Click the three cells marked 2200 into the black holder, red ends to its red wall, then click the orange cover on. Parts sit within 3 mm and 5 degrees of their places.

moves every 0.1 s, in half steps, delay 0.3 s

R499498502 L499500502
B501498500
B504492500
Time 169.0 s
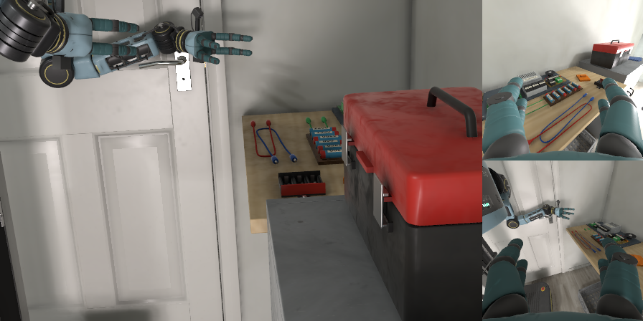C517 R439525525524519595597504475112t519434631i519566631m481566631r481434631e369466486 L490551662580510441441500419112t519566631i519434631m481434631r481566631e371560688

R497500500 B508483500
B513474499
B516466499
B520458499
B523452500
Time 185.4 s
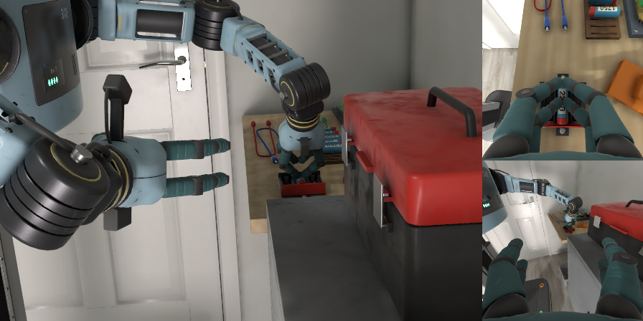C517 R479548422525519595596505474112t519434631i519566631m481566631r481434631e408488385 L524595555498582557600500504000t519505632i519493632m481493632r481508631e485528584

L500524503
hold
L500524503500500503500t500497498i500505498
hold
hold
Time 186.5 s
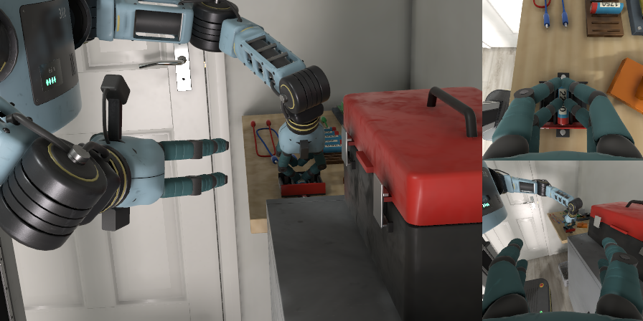C517 R479548422525519595596505474112t519434631i519566631m481566631r481434631e408488385 L525596555498582557600500504000t519505631i519492631m481493631r481508630e485527586

L512468591503546500500t500508500m500491500
L515476594503548500500t500503500i500497500
L516482595502548501500
L515486596502548501500t500499500i500501500
L514490595503548500500
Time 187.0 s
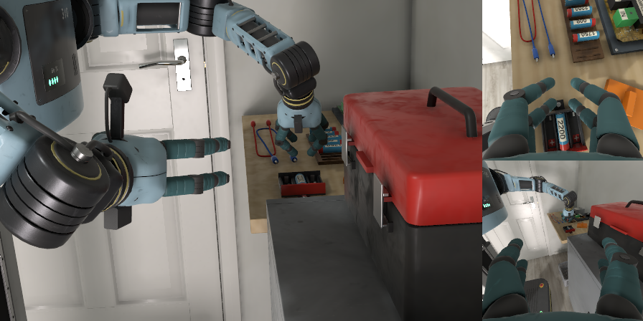C517 R479548423525519595596505474112t519434631i519566631m481566631r481434631e408488385 L528587573512582557598500480024t519520631i519480631m481481631r481519631e477520603

L515492596501548498500
L515496596501548498500
L515496596501548498500
L514500595502548497500
L515500594502550497500
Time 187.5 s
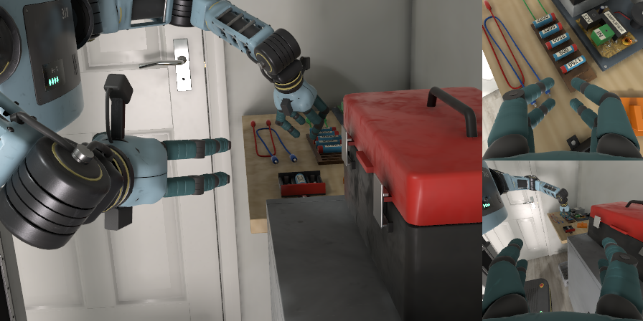C517 R479548423525519595596505474112t519434631i519566631m481566631r481434631e408488385 L532584593531581549584500446023t519520631i519480631m481481631r481520631e461518620

L515502594501550498500
L516504595501550498500
L516506595500548497500
L518508593500548497500
L518510593500548497500
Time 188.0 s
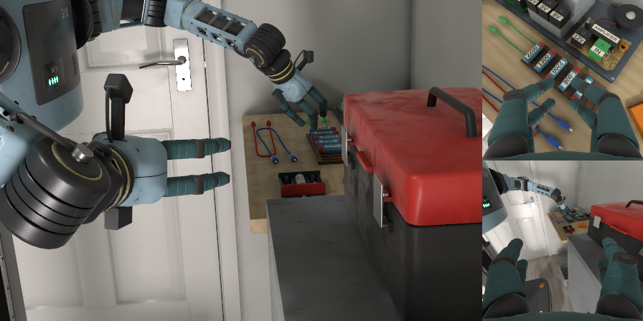C517 R479548423525519595596505474112t519434631i519566631m481566631r481434631e408488385 L536584613548581535559501419023t519519631i519481631m481481631r481520631e443519629

L516512592500548497500
L517514588500548497500
L517516578501546496500
L514516558502538497500
L512514537502528497500
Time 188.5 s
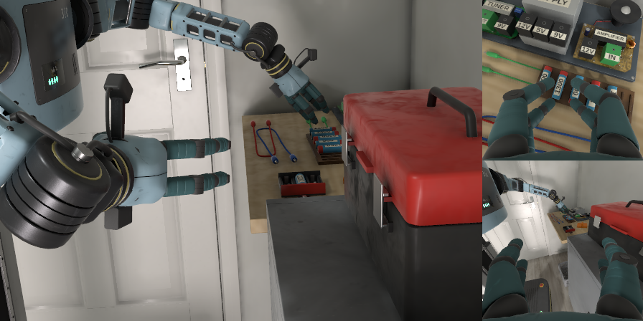C517 R479548423525519595596505474112t519434631i519566631m481566631r481434631e408488385 L540587633558580515526500404023t519519631i519481631m481480631r481520631e435520632

L507508518501516498500
hold
hold
hold
hold
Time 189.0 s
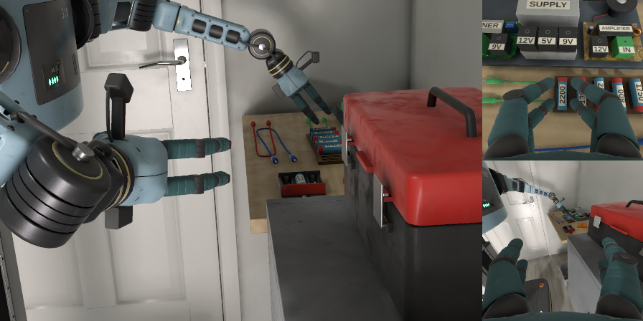C517 R479548423525519595596505474112t519434631i519566631m481566631r481434631e408488385 L543590643561579502504500400023t519519631i519481631m481480631r481520631e438520631

L498500499
hold
L498500496
hold
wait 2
L510514500
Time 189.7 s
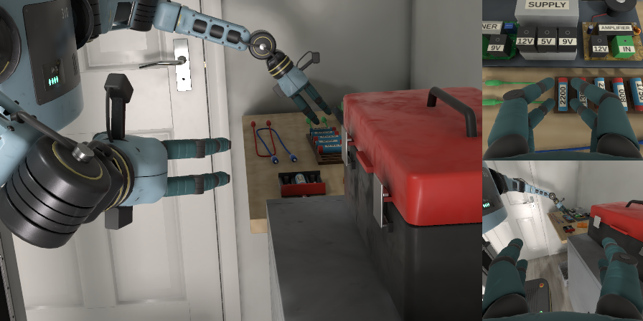C517 R479548423525519595596505474112t519434631i519566631m481566631r481434631e408488385 L543590643561579502504500400023t519519631i519481631m481480631r481520631e438520631

L520528500e537500490
L526536499501500498500
L523532500
L513524500
L504516501t500495500i500505500m500505500r500495500
L499510502
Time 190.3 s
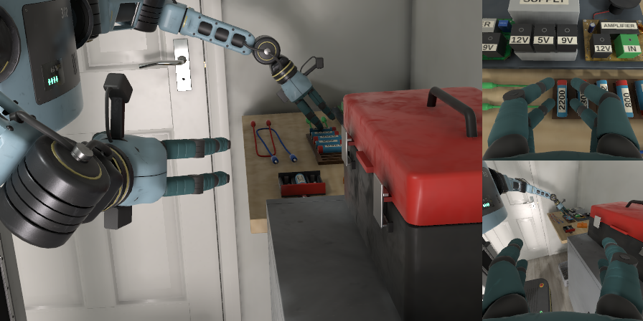C517 R479548423525519595596505474112t519434631i519566631m481566631r481434631e408488385 L546595642561579502503500400023t519519631i519481631m481480631r481520631e444521629

Lr500495500
Lt500495500i500505500m500505500r500495500
Lt500495500i500505500m500501500r500499500
Lm500500499
L499504502t500495500i500505500m500500499
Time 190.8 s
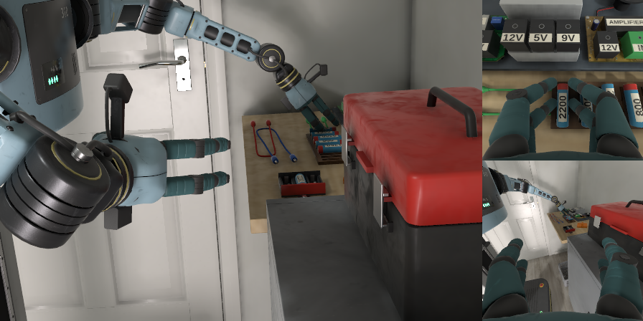C517 R479548423525519595596505474112t519434631i519566631m481566631r481434631e408488385 L547598643562579502503500400013t519515631i519485631m481484631r481517631e446522628

Lt500495500i500505500
Lt500495500i500505500
Lt500496500i500505500m500500501
Lt500497498i500505497m500506498r500493497
Lt500491494i500515491m500517493r500482492
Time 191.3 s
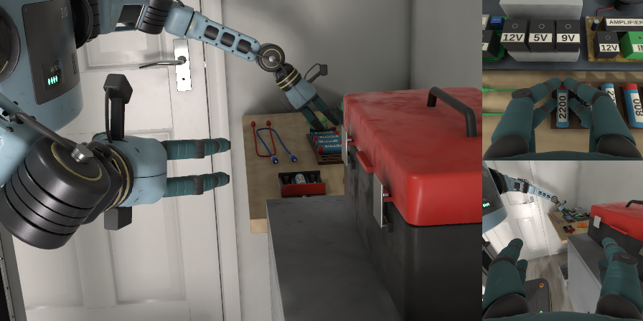C517 R479548423525519595596505474112t519434631i519566631m481566631r481434631e408488385 L547598643562579502504500400000t519507631i519492631m481484631r481516631e446522628

Lt500496497i500507496m500509497r500490497
Lt500499500i500503499m500504499r500496499
Lt500499500i500502499
Lt500499500i500502499
L498500499500502500500
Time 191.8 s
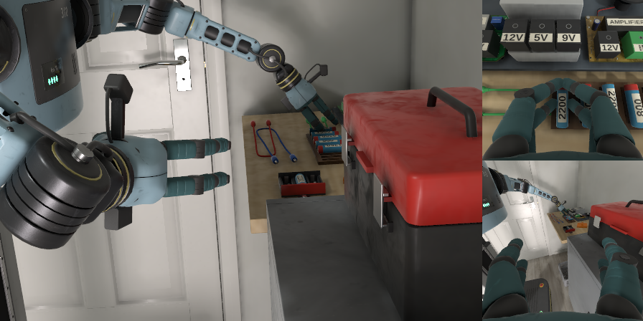C517 R479548423525519595596505474112t519434631i519566631m481566631r481434631e408488385 L548598643562579502504500400000t519506630i519493630m481485631r481515631e446522628

L498490496500508500500
L497476490500514500500t500498499i500503499
L494454468500526500500
L488436443500538500500
L483436420500546500500
L482446404500548500500
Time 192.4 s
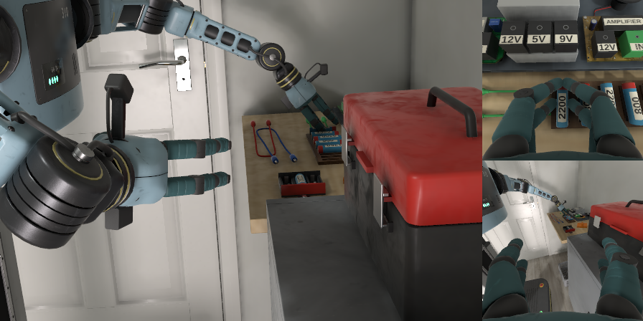C517 R479548423525519595596505474112t519434631i519566631m481566631r481434631e408488385 L548596642561579499498500400000t519506631i519493630m481484631r481515631e444521629

L482460394498548499500
L482470391497548500500
L480478390497550500500
L478484389499550502500
L477490388500550500500
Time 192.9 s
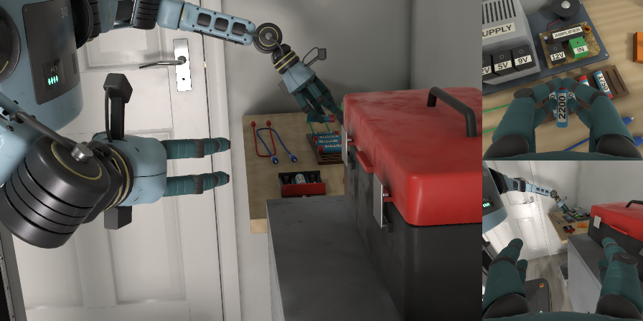C517 R479548423525519595596505474112t519434631i519566631m481566631r481434631e408488385 L545585623558579480466501406000t519506630i519493631m481484631r481515631e439520631

L478492386500550500500
L478496386500550500500
L478498386499550502500e536494489
L478502389497548500500e540494487
L478504389497548500500e543494482
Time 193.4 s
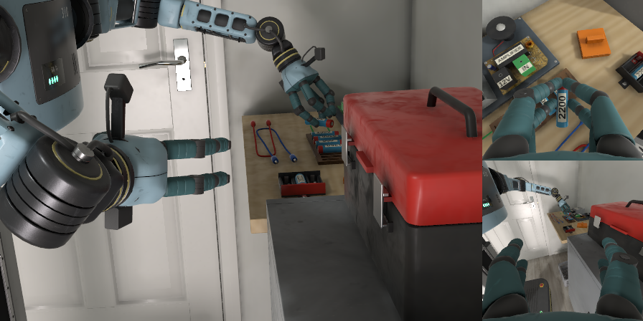C517 R479548423525519595596505474112t519434631i519566631m481566631r481434631e408488385 L541582598547579460434501424000t519506630i519493631m481484631r481515631e442520630

L477508390500548500500
L477512390500548500500
L478516393500548500500
L478522396499548502500
L480528403500548500500
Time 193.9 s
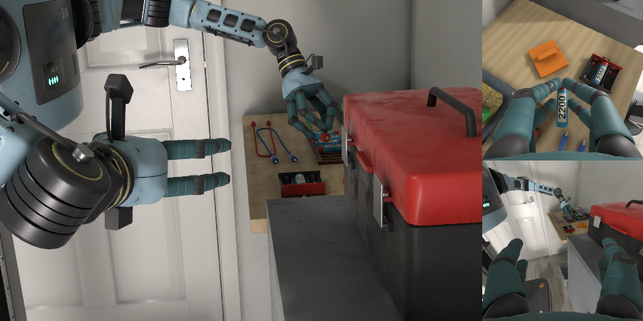C517 R479548423525519595596505474112t519434631i519566631m481566631r481434631e408488385 L536583574529579446412500453000t519506630i519493631m481484631r481515631e451519626

L482534414500546500500
L486532439498538499500
L489528464497528500500
hold
L495508496500506500500
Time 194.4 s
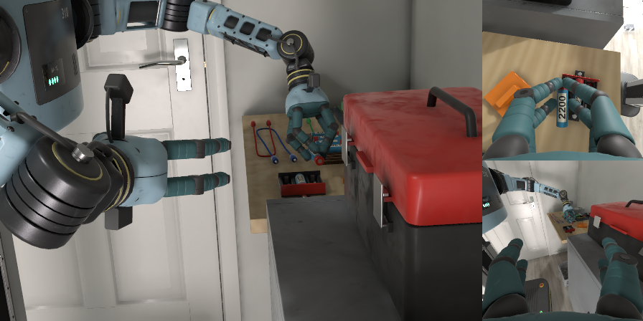C517 R479548423525519595596505474112t519434631i519566631m481566631r481434631e408488385 L532589552508580440401500487000t519506630i519493631m481484631r481515631e463522618

hold
hold
hold
hold
L499498502
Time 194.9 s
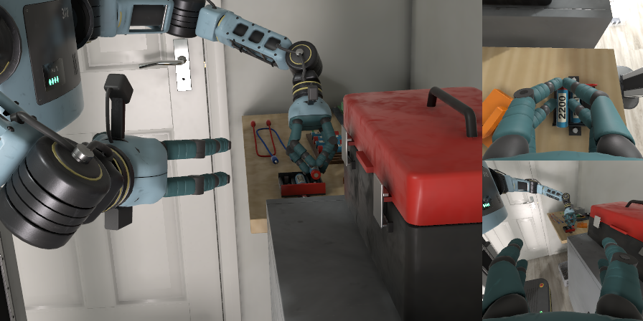C517 R479548423525519595596505474112t519434631i519566631m481566631r481434631e408488385 L531592549502579439400500496000t519506630i519493631m481484631r481515631e465524616

L499498504
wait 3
L497502500
L498506499
L498512499e508498493
L500514500
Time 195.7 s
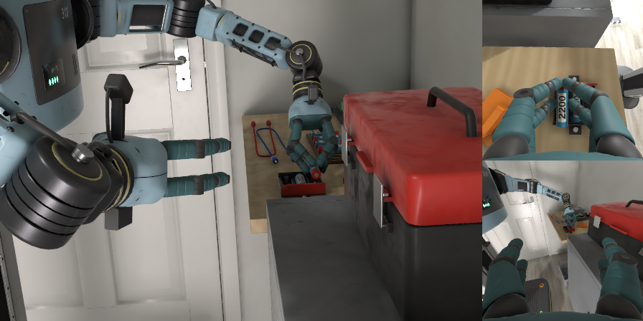C517 R479548423525519595596505474112t519434631i519566631m481566631r481434631e408488385 L531592549502579439400500496000t519506630i519493631m481484631r481515631e465524616

L500514500
L499510502
L497508500t500502500i500500499m500502499r500498499
Lt500508501i500493500m500499500r500502500
L497502500t500512500i500488500m500497500r500504500
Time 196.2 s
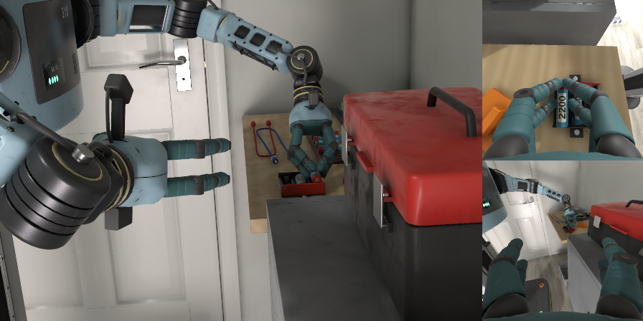C517 R479548423525519595596505474112t519434631i519566631m481566631r481434631e408488385 L532595549502579439400500496000t519506630i519493631m481484631r481515631e466524615

Lt500511501m500497500r500505501
Lt500507500i500492501m500497500r500506501
Lm500499500r500506501
Lr500507501
Lr500508502
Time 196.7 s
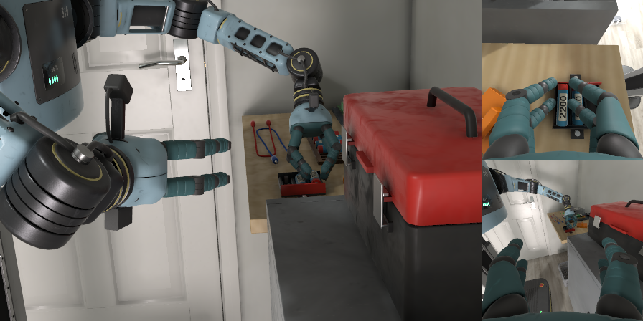C517 R479548423525519595596505474112t519434631i519566631m481566631r481434631e408488385 L532596549502579439400500496020t519518631i519482631m481481631r481515630e466524615

Lr500508502
Lr500509502
L496496502
L496488502r500510503
L496482502t500495500i500506500m500505500r500500502
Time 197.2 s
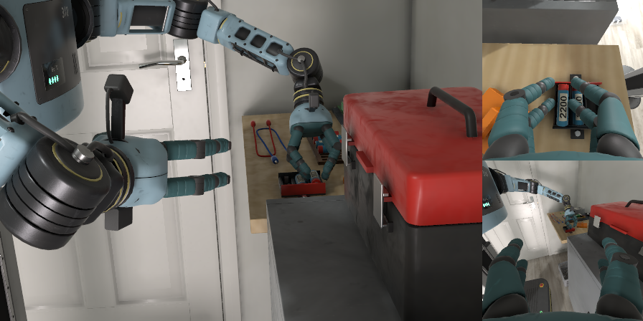C517 R479548423525519595596505474112t519434631i519566631m481566631r481434631e408488385 L532596549503579439400500496022t519520631i519481631m481480631r481516630e466524615

L496480502r500497501
L499482502t500495500m500505500r500494500
Lt500495500i500506500m500505500r500493499
Lt500495500i500506500m500505500r500494500
L500500500t500495500i500506500m500505500r500494500
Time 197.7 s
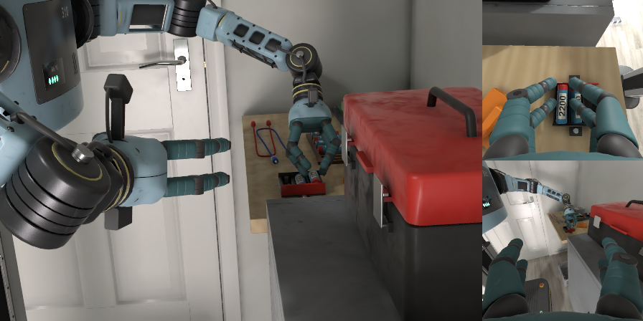C517 R479548423525519595596505474112t519434631i519566631m481566631r481434631e408488385 L531593549502579439400500496013t519515631i519486631m481485631r481517632e466523616

L497506500t500495500i500506500m500505500r500495500
L497512500t500495500i500506500m500505500r500494500
L497516500t500495500m500505500r500494500
L499520502t500499499i500502499m500501499r500498499
L499522502t500497498i500506497m500505498r500495497
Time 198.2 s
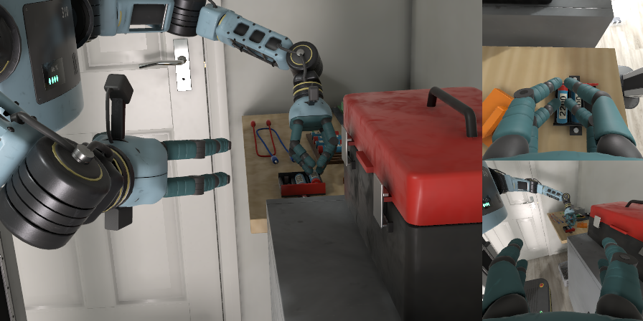C517 R479548423525519595596505474112t519434631i519566631m481566631r481434631e408488385 L531593549502579439400500496000t519508631i519493631m481491631r481509631e466523616

L499526502500502500500t500497498
L499528502
L499524502
L498522503
hold
